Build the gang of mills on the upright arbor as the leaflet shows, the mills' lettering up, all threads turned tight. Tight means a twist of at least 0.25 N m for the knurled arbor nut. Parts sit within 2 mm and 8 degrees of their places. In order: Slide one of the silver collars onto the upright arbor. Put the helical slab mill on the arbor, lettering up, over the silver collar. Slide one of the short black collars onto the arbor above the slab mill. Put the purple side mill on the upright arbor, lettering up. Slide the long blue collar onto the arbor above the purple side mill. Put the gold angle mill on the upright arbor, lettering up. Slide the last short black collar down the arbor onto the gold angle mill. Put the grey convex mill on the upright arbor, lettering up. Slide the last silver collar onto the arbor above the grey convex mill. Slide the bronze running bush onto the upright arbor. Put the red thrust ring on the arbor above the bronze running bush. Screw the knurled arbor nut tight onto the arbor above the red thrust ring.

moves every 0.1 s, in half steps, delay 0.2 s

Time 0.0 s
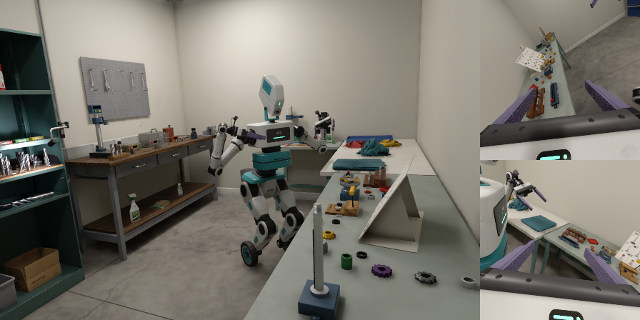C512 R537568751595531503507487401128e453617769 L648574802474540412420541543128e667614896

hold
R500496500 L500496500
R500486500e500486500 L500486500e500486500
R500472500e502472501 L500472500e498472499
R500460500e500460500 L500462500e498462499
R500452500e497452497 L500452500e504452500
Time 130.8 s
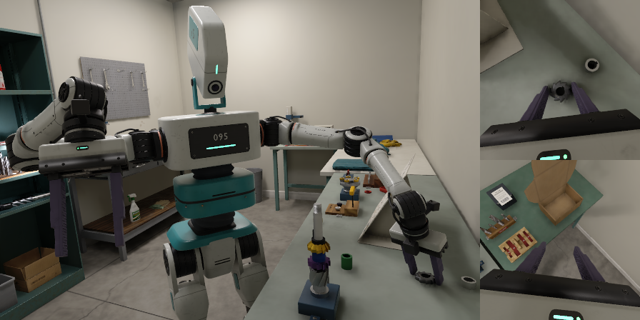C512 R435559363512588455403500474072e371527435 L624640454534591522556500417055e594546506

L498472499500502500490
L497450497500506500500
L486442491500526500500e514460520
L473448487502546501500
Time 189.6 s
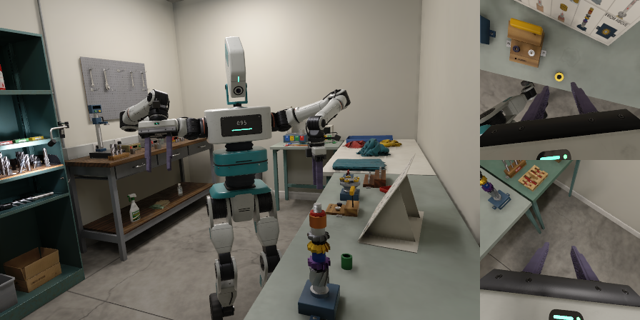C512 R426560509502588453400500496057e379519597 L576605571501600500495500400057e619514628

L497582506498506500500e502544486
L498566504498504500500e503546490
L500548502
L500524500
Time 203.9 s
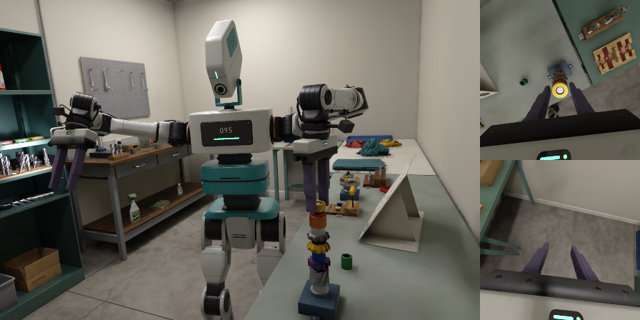C512 R367559467483588456407500536057e358520567 L541575434500600500437500422050e585513496

L500500500500394500500
L500498500500392500500e497488505
L500500500500400500500
L500500500500438500500
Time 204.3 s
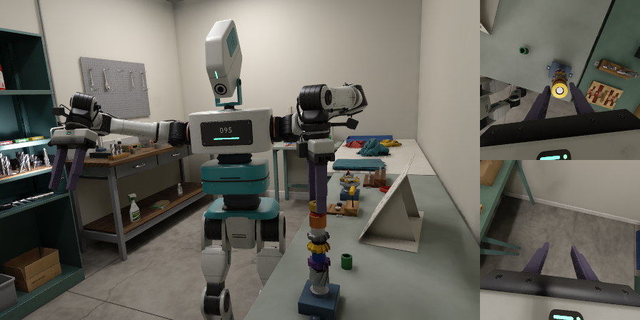C512 R367560467483588456407500536057e358520567 L541575434500600500514500401050e584512496

L500500500500478500500
hold
L500500500500500500460
L500500500500500500460
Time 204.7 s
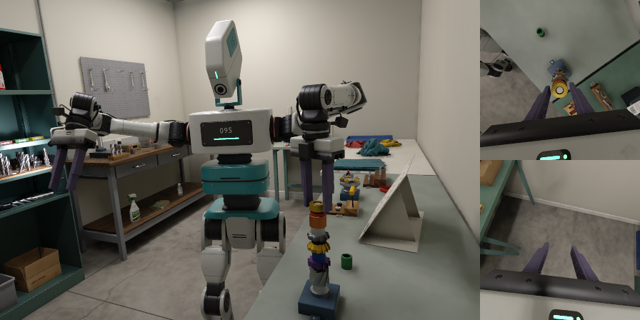C512 R366560467483588456407500536057e358520567 L541575434500600500558499419050e584510496

L500500500500502500460
hold
hold
L500500500500500500462
hold
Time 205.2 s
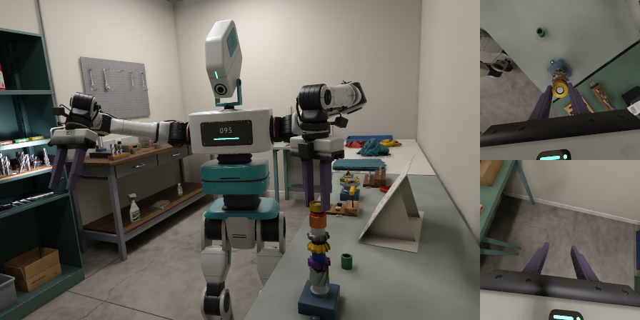C512 R366560467483588456407500536057e358520567 L541575434500600500558499418039e584510496

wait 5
L500500500500544500500
L500500500500590500500
L500500500500606500500
L500500500500608500500e502504499
L500500500500608500500
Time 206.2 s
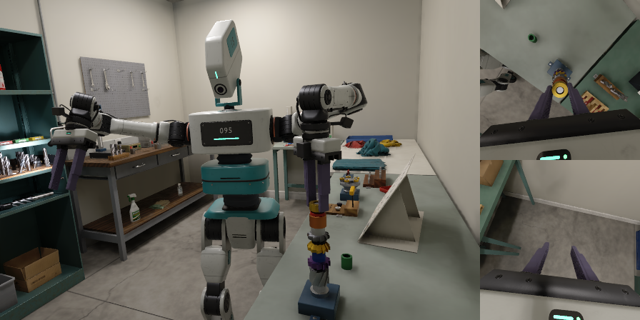C512 R367560467483588456407500536057e358520567 L541575434500600500528500404039e584511496

L500500500500608500500
L500500500500608500500
L500500500500608500500
L500500500499606498500
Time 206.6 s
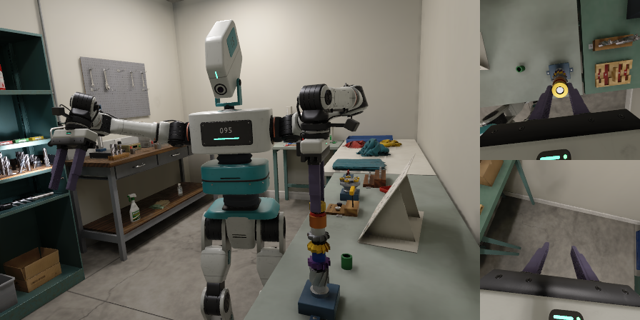C512 R367560467483588456407500536057e358520567 L541575434500600500449500414039e585513496

L500500500499606498500
L500500500499608498500e499502498
L500500500499608498500
L500500500499608498500
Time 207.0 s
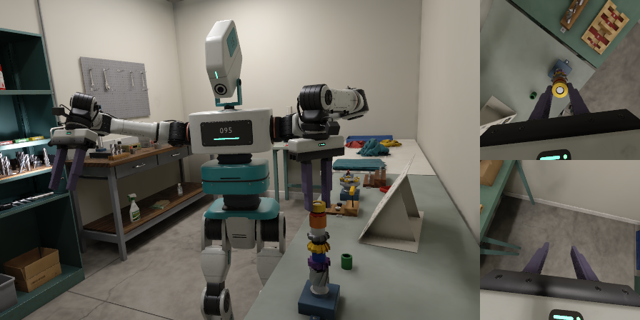C512 R367560467483588456407500536057e358520567 L541575434500600500403500477039e585515495

L500500500499608498500
L500500500499608498500
L500500500499608498500e497500499
L500500500499608498500
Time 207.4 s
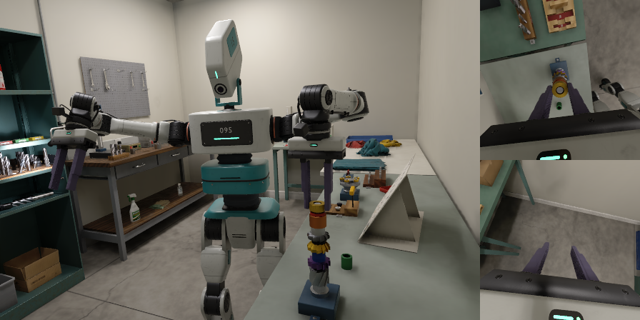C512 R367560467483588456407500536057e358520567 L541575434499600500417500556039e585516495

L500500500497608499500
L500500500497608499500
L500500500500608500500
L500500500500608500500
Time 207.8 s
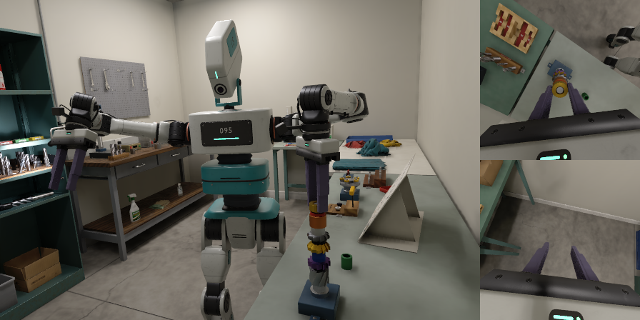C512 R366560467483588456407500536057e358520567 L541575434500600500484500599039e585517494

L500500500500608500500e503500503
L500500500500608500500
L500500500500608500500
L500500500500606500500
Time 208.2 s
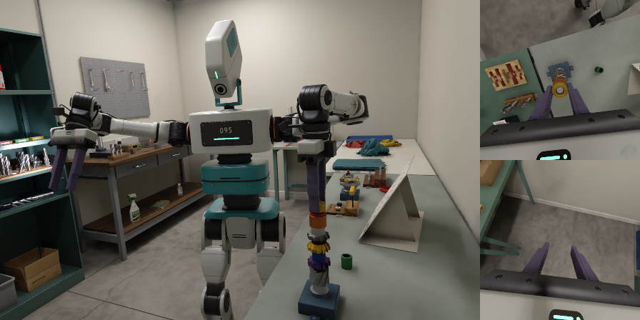C512 R366560467483588456407500536057e358520567 L541575434500600500561500579039e585519494

L500500500500606500500
L500500500500608500500
L500500500500602500511
L500500500500562500500e501496502
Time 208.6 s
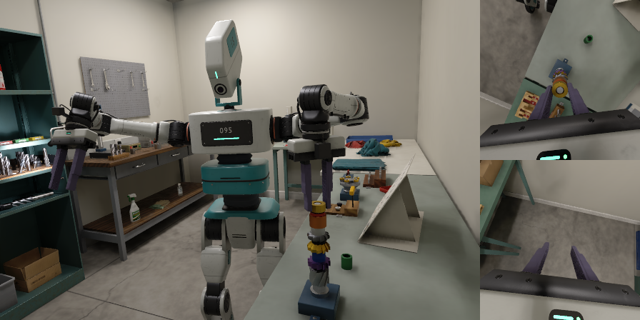C512 R367560467483588456407500536057e358520567 L541575434500600500600500510039e585520494

L500500500500522500500
hold
hold
hold
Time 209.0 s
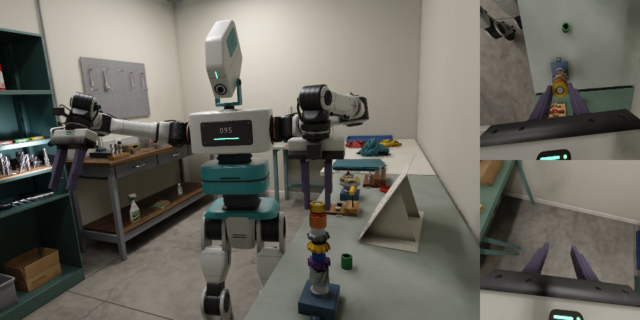C512 R366560467483588456407500536057e358520567 L541575434500600500593500462039e585520494

L500500500500492500500
L500500500500454500500
L500500500500416500500
L500500500500398500500
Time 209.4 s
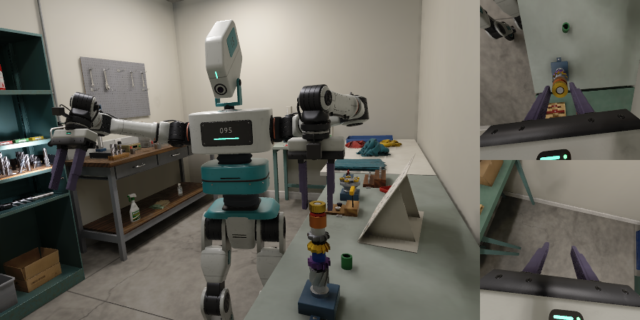C512 R366560467483588456407500536057e358520567 L541575434500600500593500464050e585520494

L500500500500394500500
L500500500500394500500
L500500500500394500500e499488503
L500500500498394501500
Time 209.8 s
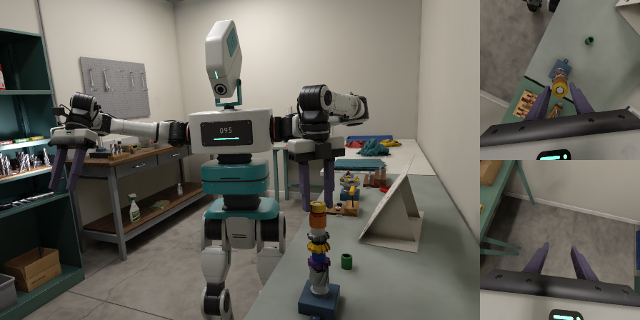C512 R366560467483588456407500536057e358520567 L541575434500600500594500534050e585520494

L500500500498396501500
L502500499501396502500
L499500498501394502500
L500500500500394500500
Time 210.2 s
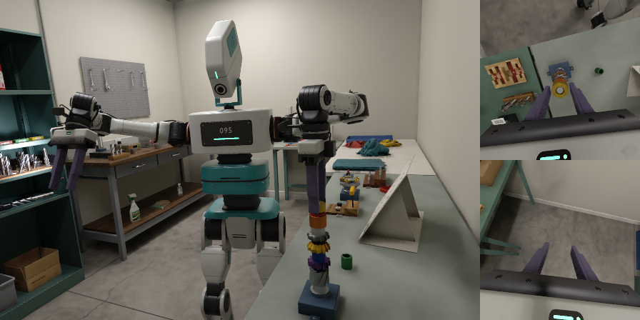C512 R366560467483588456407500536057e358520567 L541575434500600499541501591050e586518494

L500500500500394500500
L500500500500394500500e499490503
L500500500500394500500
L500500500500394500500
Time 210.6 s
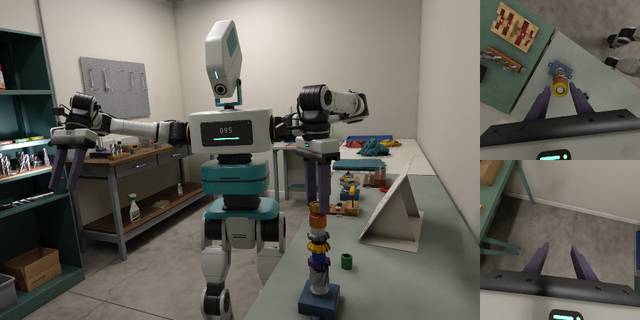C512 R366560467483588456407500536057e358520567 L541575434500600500463500593050e585518494

L500500500500396500500
L500500500498396501500
L500500500498394501500e502488506
L500500500501394502500
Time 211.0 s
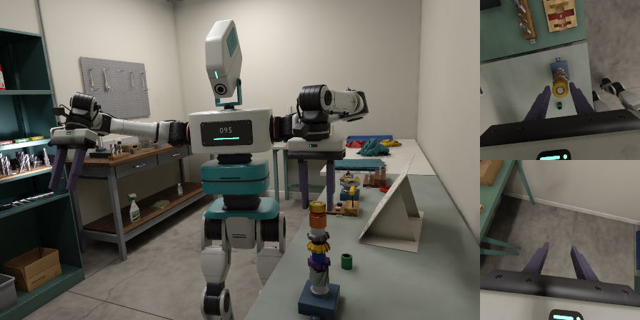C512 R367560467483588456407500536057e358520567 L541575434500600500408500538050e585516495

L500498500501394502500
L500500500500394500500
L500500500500394500500
L500500500500396500500
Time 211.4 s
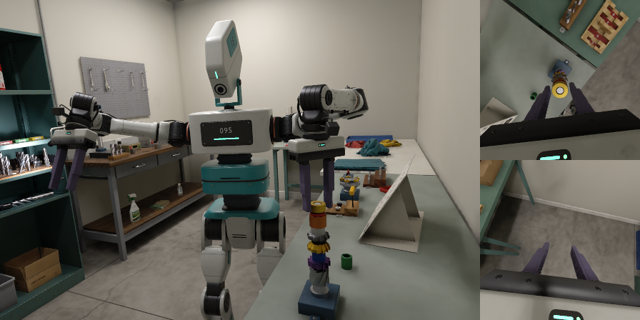C512 R366560467483588456407500536057e358520567 L541575434500600500408500460050e585514495

L500500500500396500500e497486503
L500500500500394500500
L498500501500394500500
L500500500500394500500
